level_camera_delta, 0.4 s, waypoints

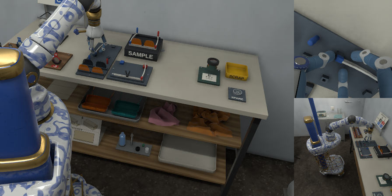R -214 766 1299, 0 100 -2, 22 2 98, 34, tips 0 -25 146, 21 13 147, -22 12 146. Base. Camera 798, 5 63 77, 100 -7 0

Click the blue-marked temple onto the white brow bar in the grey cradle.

R501502500500500500498t500502500i498498500m502499500
